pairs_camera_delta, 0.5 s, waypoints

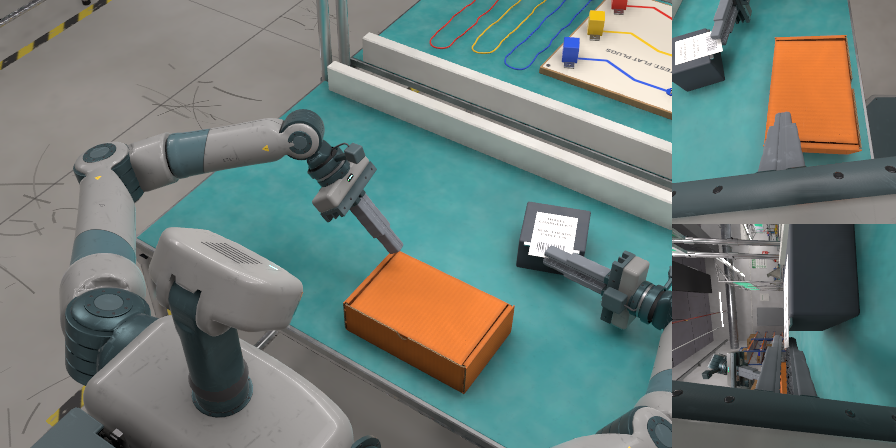R 391 60 1665, -75 -39 53, 1 80 61, 8. L 101 37 1635, 61 73 31, -45 65 -62, 0. Base. Camera 1317, -5 -71 -71

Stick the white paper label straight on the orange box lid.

R: position x=+0 y=-4 z=-5 rotation rx=+0.1 ry=+0.5 rz=+0.3 grip=-8 | L: position x=+0 y=+0 z=+0 rotation rx=+0.1 ry=+0.1 rz=+0.1 grip=+1 | base forward=+0 left=+0 turn_left=+0.0
